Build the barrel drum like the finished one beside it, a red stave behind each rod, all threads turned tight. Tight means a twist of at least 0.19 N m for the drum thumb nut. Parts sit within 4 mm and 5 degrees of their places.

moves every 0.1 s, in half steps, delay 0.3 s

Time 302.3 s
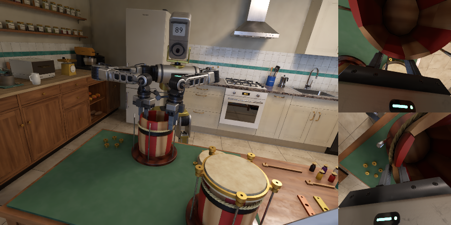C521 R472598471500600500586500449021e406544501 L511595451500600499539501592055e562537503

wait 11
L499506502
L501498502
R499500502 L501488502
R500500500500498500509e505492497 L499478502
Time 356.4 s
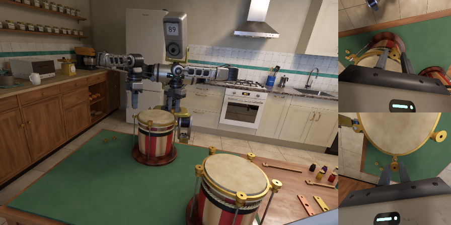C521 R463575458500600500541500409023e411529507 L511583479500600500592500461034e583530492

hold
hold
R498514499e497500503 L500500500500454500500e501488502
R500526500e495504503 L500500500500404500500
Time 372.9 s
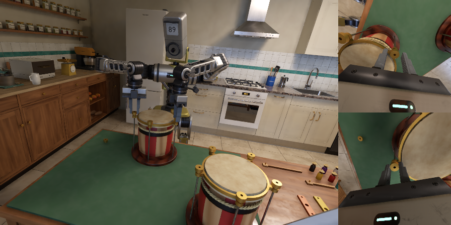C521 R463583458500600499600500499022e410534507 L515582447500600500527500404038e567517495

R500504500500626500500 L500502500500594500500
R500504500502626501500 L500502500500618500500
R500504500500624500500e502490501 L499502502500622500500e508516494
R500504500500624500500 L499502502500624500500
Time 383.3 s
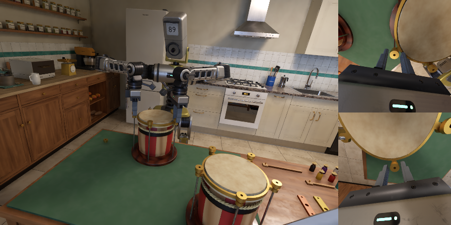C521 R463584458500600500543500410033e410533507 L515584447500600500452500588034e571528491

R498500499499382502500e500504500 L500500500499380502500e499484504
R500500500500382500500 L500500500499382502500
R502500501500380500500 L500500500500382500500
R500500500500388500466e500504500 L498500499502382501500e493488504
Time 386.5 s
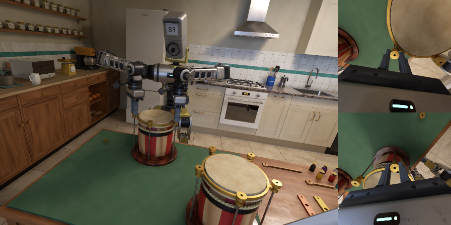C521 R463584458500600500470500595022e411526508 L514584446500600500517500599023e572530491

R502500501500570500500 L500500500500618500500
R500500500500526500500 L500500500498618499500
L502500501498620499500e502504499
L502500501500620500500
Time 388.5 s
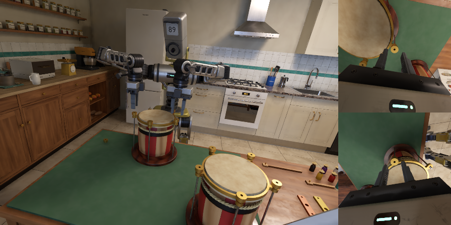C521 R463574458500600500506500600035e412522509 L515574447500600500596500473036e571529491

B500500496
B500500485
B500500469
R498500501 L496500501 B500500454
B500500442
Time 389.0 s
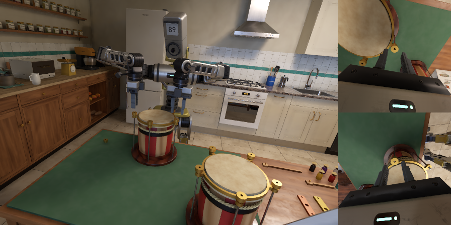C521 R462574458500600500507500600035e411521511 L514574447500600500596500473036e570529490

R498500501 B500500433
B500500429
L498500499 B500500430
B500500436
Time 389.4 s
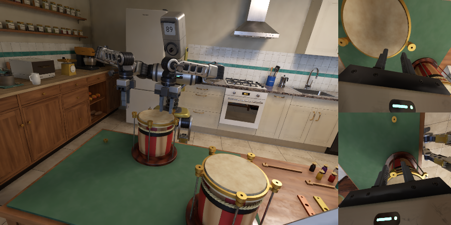C521 R445574467500600500521500598035e402522529 L495574448500600500591500459036e555529482

B500500445
L502500501 B500500457
L502500499 B500500472
B500500488
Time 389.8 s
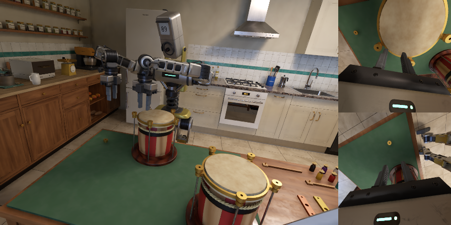C521 R425574483500600500540500592035e395522551 L469574454500600500581500442036e536529476

R503500497 L505500497
hold
hold
hold
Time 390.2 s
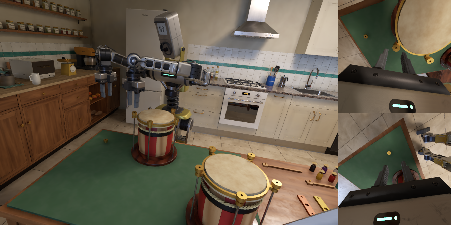C521 R419574489500600500547500589035e394522557 L461574458500600500577500436036e531529475

hold
hold
R501510498500492500500 L505500495500482500500
R499520496500484500500 L509500490500466500500
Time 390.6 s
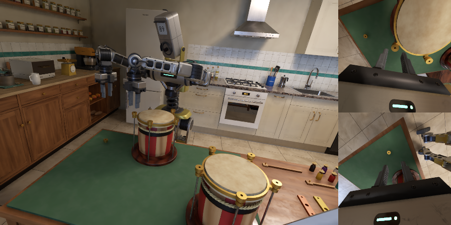C521 R419574489500600500546500589035e394522556 L462574457500600500577500436036e531529475

R500522494500482500500 L509500488500464500500
R500520494500484500500 L507500489500468500500
R500518494500486500500 L506498491500470500500
R499518496500486500500 L508498492500470500500
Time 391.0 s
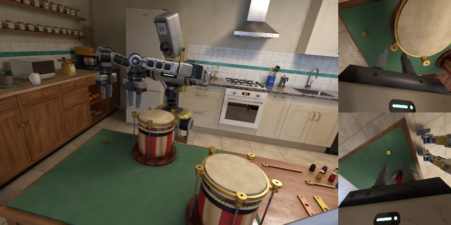C521 R419577488500600500540500592035e394523556 L463574456500600500586500449036e533529474

R500518494500484500500 L509498490500470500500
R500518494500484500500 L509498490500470500500
R500518494500486500500 L509496490500470500500e506492500
R499516496500486500500 L509496490500470500500e506490500
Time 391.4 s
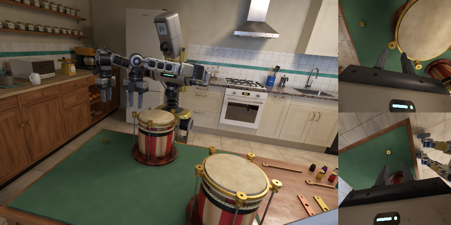C521 R419581487500600500530500596035e394525554 L465574454500600500595500469036e534529474

R499516496500486500500 L509498490500470500500
R500518494500486500500 L509498490500470500500
R500518494500486500500 L509498490500470500500
R500518494500484500503 L509496490500470500500
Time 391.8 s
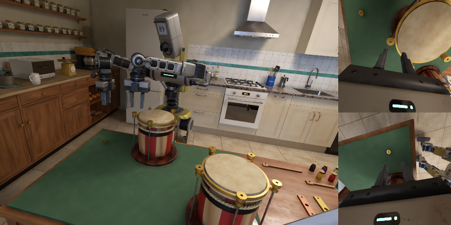C521 R419584486500600500519500598035e394527553 L467573452500600500600500491036e535528474

R499518496500484500500 L509496490500470500500
R499518496500486500500 L509496490500470500500
R500516494500486500500 L509498488500470500500
R500518494500486500500 L509496488500470500500
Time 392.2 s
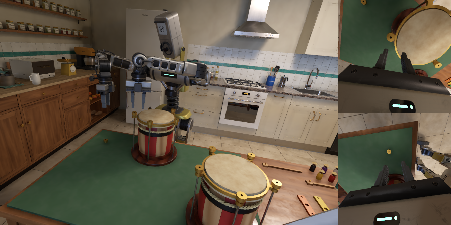C521 R419588485500600500508500600038e394529552 L469572450500600500599500514036e537527473

R500518494498486499500 L509496490500468500500e504490501
R499516496498486499500 L509496490500468500500
R499516496500486500500 L509496490500470500500
R500518494500484500500 L509498488500470500500
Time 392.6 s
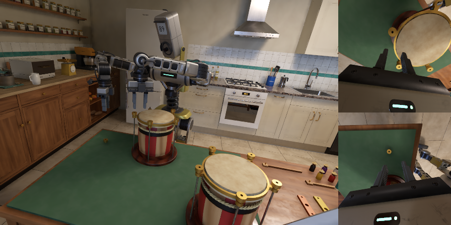C521 R419592483500600500497500600038e394531551 L471572448500600500593500536036e538527473

R500518494500484500500 L509498488500470500500
R500518494500486500500e504500493 L509498490501470498500
R499518496500486500500 L509498490500470500500
R499518496500486500500 L509498490500470500500
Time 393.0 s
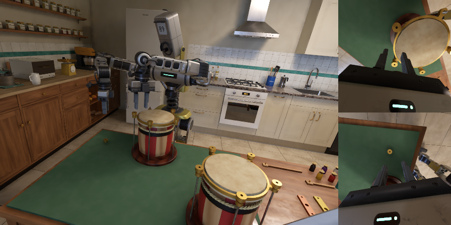C521 R419596482500600500486500599038e394533550 L473571445499600500583501556036e539526473

R499518496500486500500 L509496490500470500500
R500518494500486500500 L508496492500470500500
R500518494500484500500 L509498490500470500500
R500518494500484500503 L509498490500470500500
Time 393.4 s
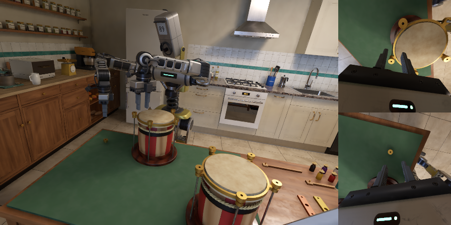C521 R419600481500600500476500597038e395534548 L475571443500600500568500573036e540526473

R499518496500486500500 L507500489500470500500e504492501
R499518496500486500500 L506500491500470500500
R499518496500486500500 L506498491500470500500
R501520496500484500500 L508498492500470500500
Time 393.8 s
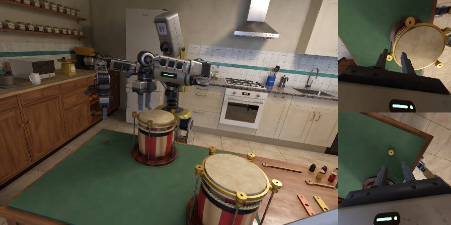C521 R418603480500600500465500594041e395536547 L476570441500600500550500587036e541525473

R499520496500484500500 L509500490500470500500
R499518496500486500500 L508500492500470500500
R499518496500486500500 L506500491500470500500
R501520496500486500500 L506500491500470500500
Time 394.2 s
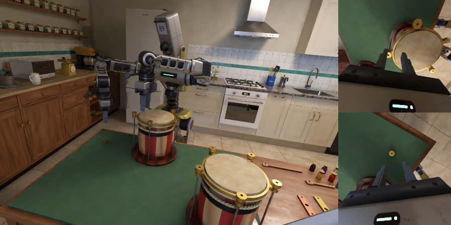C521 R418608479500600500454500589041e396538546 L478570439500600500529500596036e542525472

R501520498500486500500 L506502491500470500500
R499520498499484502500 L506502493500470500500
R499520496498484501500 L506502493500470500500
R501518496498486499500 L506502493500470500500e501494502
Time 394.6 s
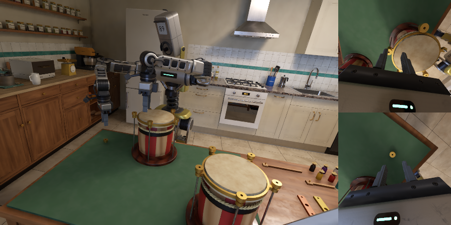C521 R418612478500600500445500584041e396541545 L480570438500600500507500600036e542525472

R501518498500486500500 L506504493500468500500
R499520498500486500500 L506502493500468500500
R499522498500486500500 L506504493500470500500
R501522498500486500500 L506506493500470500500
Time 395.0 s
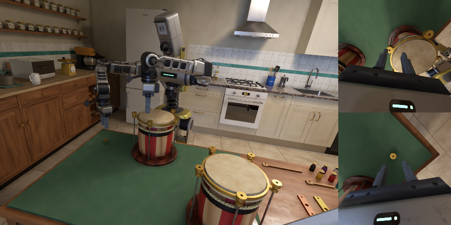C521 R418616478500600500436500577041e396543544 L481570436500600500484500599036e543524472

R501522498500486500500 L505506495500470500500
R500524500500490500500e503502497 L503506495500470500500
R500528500e504506493 L503506497500470500500
R500530500500498500500 L503508497500470500500
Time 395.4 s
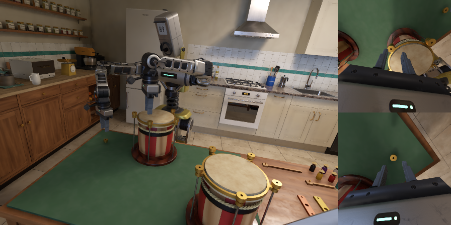C521 R418620477500600500429500570041e397546543 L482571435500600500462500593036e544525472

R500522500 L503508497500470500500
L503510497500470500500
L503518497500470500500
L502526499500472500500
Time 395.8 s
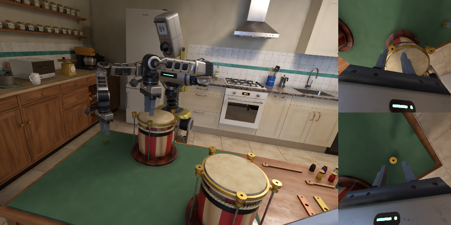C521 R418626477500600500426500567041e398547542 L483573434500600500442500582036e544525472

L501520498500482500500
hold
L500500500
hold
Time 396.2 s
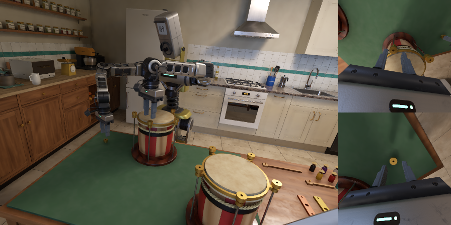C521 R418627477500600500426500567041e398547542 L483577434500600500427500568036e545527471

hold
hold
R503522497 L500502500500460500500e501490504
R505542495500498500500 L502506501500418500500
R505552497 L500508500500402500500
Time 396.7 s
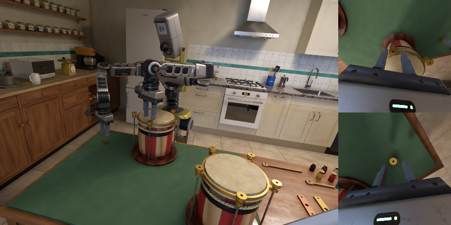C521 R418627477500600500426500567041e398547542 L483577434500600500426500567036e545527471

R501544498500500500460 L501508498500400500500
R500528500500500500460 L502508501499400502500e502496499
R500510500500500500472 L502506501499406502500e504490501
L501504498500440500500
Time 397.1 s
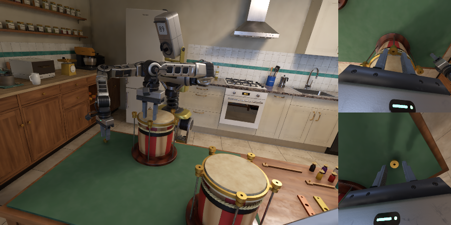C521 R419635476500600500425500567041e399553540 L484578433500600500402500518036e545526471

hold
hold
hold
R500480500500498500500 L500504500500460500500
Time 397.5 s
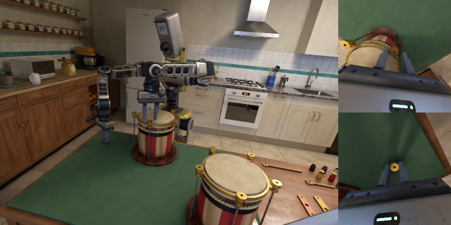C521 R419636476500600500426500567023e400553540 L484579433500600500407500464036e545525472

R502454501500492500500 L500508500500418500500
R508440500500470500500 L502508501500402500500e501492502
R518446503500444500500 L502506501500400500500e499490504
R528446505500422500500 L500506500499400502500
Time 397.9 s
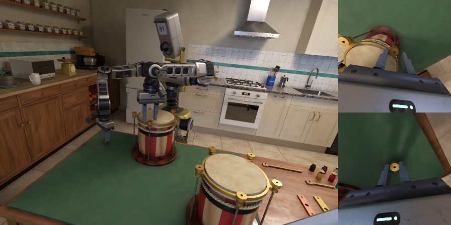C521 R419634476500600500425500566023e399551541 L484580433500600500415500447036e545525472

R534442505500410500500e499468502 L501508498500400500500
R540438505500404500500e502464499 L502508499500400500500e499492504
R544436506502400501500e505468497 L502508501500406500464e499490504
R548436507500398500500e505472497 L499504502500440500500
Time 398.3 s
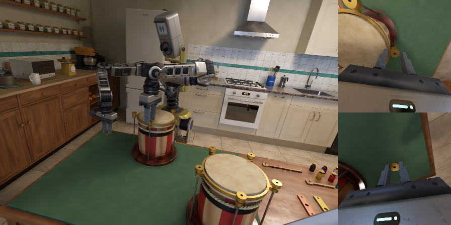C521 R423622477500600500404500527023e398545542 L484582433500600500472500404036e545524472

R552438508500398500500e508472494 L500502500500486500500
R554438508500400500500e511472490 L499500502500546500500
R556436507500400500500e514476487 L499500502500594500500
R556440507500400500500e516476486 L499500502500618500500
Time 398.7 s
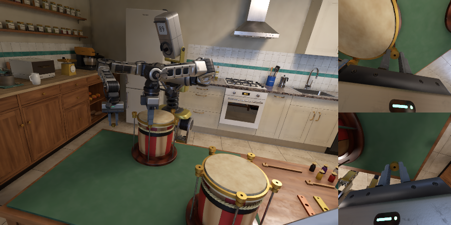C521 R433608479500600499411500455023e399538541 L484583433500600500525500403023e545523473

R558442509500400500500e519474484 L499500502500624500500
R559444510500398500500 L499500502500624500500
R558446509502398501500 L499500502500622500500
R558448507500400500500 L499500502500622500500e503510497
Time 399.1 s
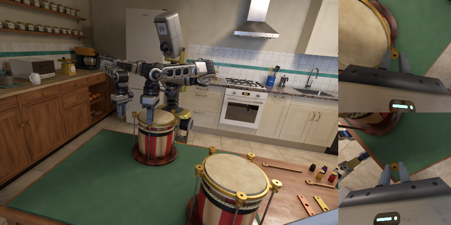C521 R445595480500600500464500407023e402533538 L484583433500600500459500409023e545525472

R558452507500400500500 L499500502500622500500
R556458509500400500500e527484478 L499500502500622500500e501508496
R554462508500400500500e526484480 L499500502500622500500
R552466508500400500500e526490480 L499500502500624500500
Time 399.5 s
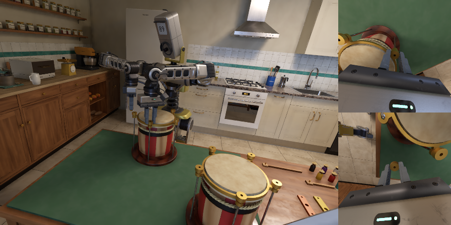C521 R457584483500600500537500407023e408530534 L484583433500600500403500475023e546527471

R548472507500398500500e527498478 L499500502501624498500
R544478506500398500500e526498480 L499500502501622498500
R542484507500400500500e524500481 L499500502501622498500
R536490505500408500500e521504483 L499500502500622500500
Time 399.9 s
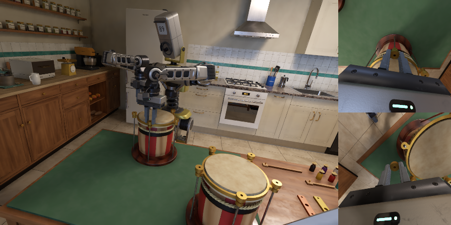C521 R469576484500600500590500456023e414527529 L484583433500600499420500560023e547529470

R530498504501418498500e516508486 L499500502500622500500
R520510503501436498500 L499500502500622500500
R512518503500458500500 L499500502501622498500e498506499
R506514502500478500500 L500500500501622498500
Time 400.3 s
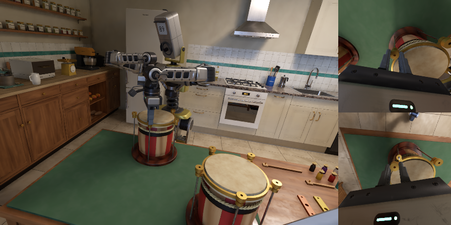C521 R477573486500600500597500525023e418528526 L484583433500600500496500600023e547531470

L500500500500614500500
L500500500500574500500
hold
hold
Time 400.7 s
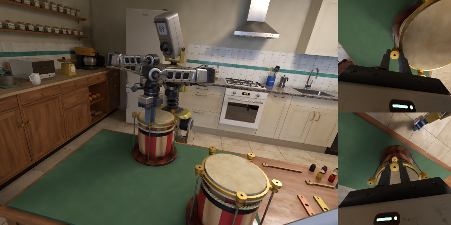C521 R479575486500600500586500550023e419530525 L484583433500600500575500566023e547533470

hold
R500512500 L499500502500550500500e500496500
R500524500 L499500502500600500500
R500524500 L500500500500620500500
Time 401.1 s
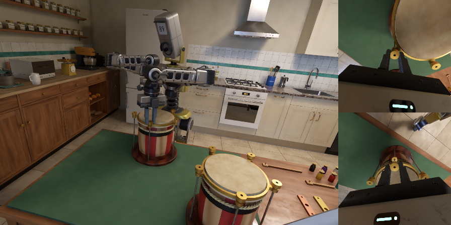C521 R479575486500600500586500550023e419530525 L484583433500600500588500548022e547533469

R500516500 L500500500500620500500e502502501
R500512500 L500500500500622500500
R500510500 L500500500500614500500
R500506500 L499500502500574500500
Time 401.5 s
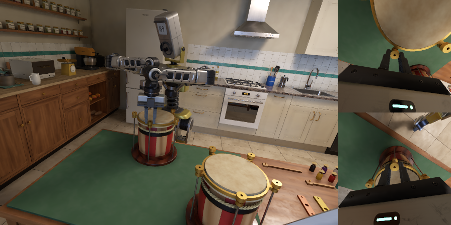C521 R479579486500600500586500550023e418532524 L484583433500600500598500482022e547533469

hold
hold
hold
R500506500 L500500500500500500512
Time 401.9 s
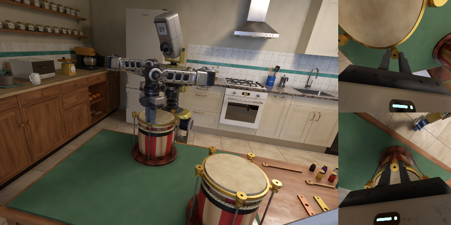C521 R479581486500600500587500550023e418533524 L484583433500600500567500426022e547534469

R500512500500508500500 L500500500500492500500
R500508500500546500500 L500500500500450500500e499490502
R500500500500588500500 L500500500500406500500
R500498500500610500500e501484502 L500500500500382500500
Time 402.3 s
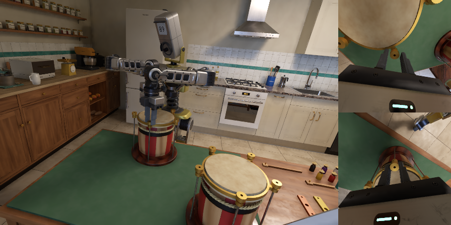C521 R479582486500600500588500548023e418534524 L484583433500600500568500427034e547534469

R500498500500616500500 L500500500500378500500
R500498500500616500500e501480504 L500500500500378500500
R500498500500616500500 L500500500500378500500
R500498500500616500500 L500500500500378500500e498494501
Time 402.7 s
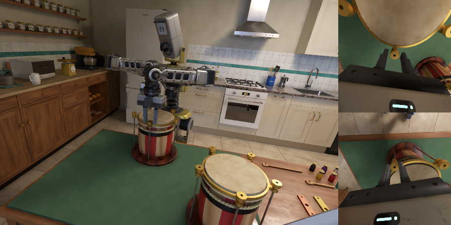C521 R479583486500600500598500478023e418531525 L484583433500600500600500495034e547533469

R500498500500616500500 L500500500500378500500
R500498500500616500500e505480503 L500500500500378500500e499490502
R500498500500614500500 L500500500500378500500
R500498500500614500500e505478505 L500498500500378500500
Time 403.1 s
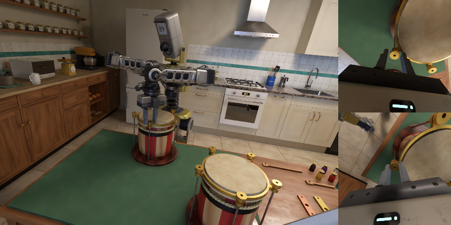C521 R479583486500600500548500412023e419528525 L484583433500600500566500575034e547532470

R500498500500616500500 L500500500500378500500e501490504
R500498500500616500500 L500500500499378502500
R500500500500616500500e505478505 L500498500500378500500
R500498500500616500500 L500500500500378500500
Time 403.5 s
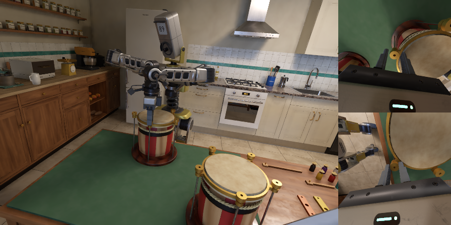C521 R479583486500600500466500406023e419524526 L484583433500600500483500599034e546530470

R500498500500616500500e507476506 L500500500500378500500e499490504
R500498500501616498500 L500502500500378500500
R500498500501614498500e509476506 L499500502500378500500
R500500500500614500500 L500500500500378500500
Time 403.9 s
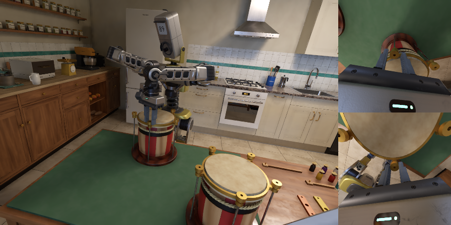C521 R479583486500600500407500463023e421519527 L484583433500600500413500549034e546529470

R500500500500616500500e514470508 L500500500499378502500e501488504
R500500500500616500500 L500500500499378502500
R500500500500616500500 L500498500500378500500
R500500500500616500500e517470507 L500500500500378500500e497488503
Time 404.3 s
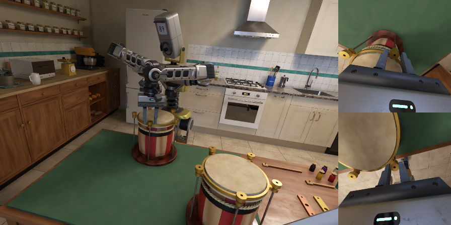C521 R479583486500600500411500545022e423514529 L484583433500600500407500462034e546527471

R500500500500614500500 L500500500500378500500
R500500500500614500500e522468510 L502500501500378500500
R500500500500608500500 L500500500500386500500
R500500500500570500500 L500500500500426500500e497490505
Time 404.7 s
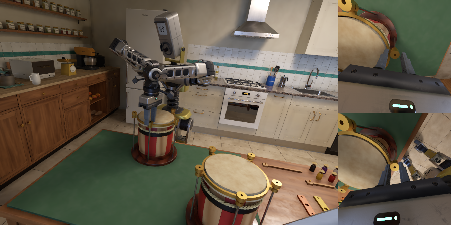C521 R479583486500600500474501597022e426508531 L484583433500600500471500404034e545525472

hold
L500500500500496500500
hold
R500500500500500500511 L500500500500500500466
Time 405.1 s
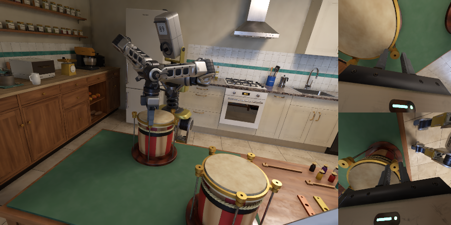C521 R479583486500600499525501597022e429504532 L484583433500600500526500403034e545523473

hold
hold
hold
R500500500500492500500 L499500502500510500500
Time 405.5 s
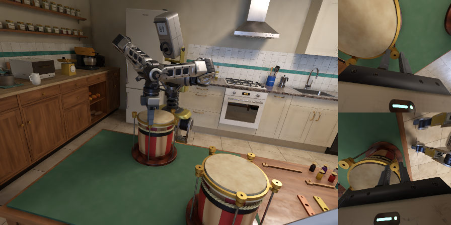C521 R479583486500600499525500597033e429504532 L484583433500600500526500403024e545523473

R500500500500450500500 L499500502500550500500
R500500500500406500500e484524490 L499500502500594500500
R498500499500384500500 L499500502500618500500
R500498500500378500500e482530491 L499500502500622500500e502508494
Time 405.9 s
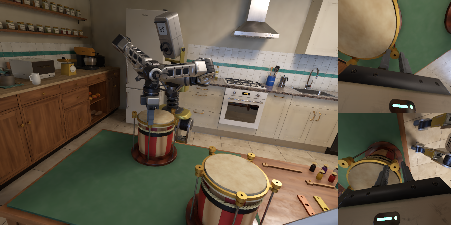C521 R480583486500600499511500599033e428506532 L484583433500600500512500401024e545523472

R500500500500378500500 L499500502500622500500
R499500502500378500500e486528492 L499500502500624500500
R499500502500378500500 L499500502500624500500
R499500502499378502500 L499500502500622500500e501510496
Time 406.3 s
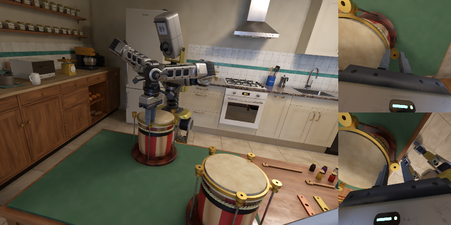C521 R480583486500600500431500572033e424512530 L484583433500600500432500427024e546526471

R500500500499378502500 L499500502501622498500
R500500500500378500500e491522494 L499500502501622498500e498506499
R500500500500378500500 L499500502501622498500
R500500500500378500500 L499500502500622500500
